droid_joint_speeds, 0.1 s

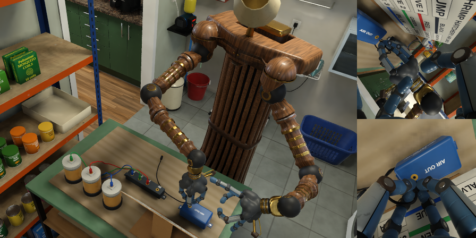R joints -3 81 -98 80 82 -76 56, 602 253 122, 1 8 -100, 88 48 4, 7, tips 0 -14 178, 13 0 179, 0 12 179, -14 -1 179. L joints 88 50 -68 104 104 -82 -148, 630 415 292, 40 -77 -50, 90 43 5, 28, tips 0 24 163, 146 0 158, 0 -24 163, -146 0 157. Torso joints 440. Base. Camera 1339 731 1364, -58 -50 -65, -71 69 11

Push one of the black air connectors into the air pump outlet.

[-0.02, -0.07, -0.02, -0.06, -0.05, 0.04, -0.03, 1.00, 0.000, 0.000, 0.000, 0.000, 0.000, 0.000, 0.000, 0.000, 0.000, 0.000, 0.000, 0.000, 0.00, 0.00, 0.00, 0.00, 0.00, 0.00, 0.00, 0.86, 0.000, 0.000, 0.000, 0.000, 0.000, 0.000, 0.000, 0.000, 0.000, 0.000, 0.000, 0.000, -0.001, 0.000, 0.000, 0.00]
